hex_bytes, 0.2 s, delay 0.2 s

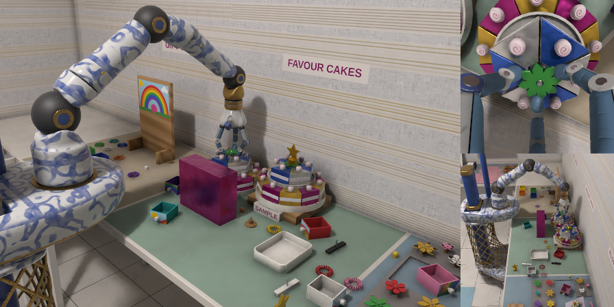R 18 487 1291, 0 100 0, -75 0 66, 42, tips 0 -29 146, 27 15 146, -24 14 146. Base. Camera 1391, 1 36 93, 100 -2 0

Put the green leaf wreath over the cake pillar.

7FD800806800800800CFD800800800800800800800800800800800800
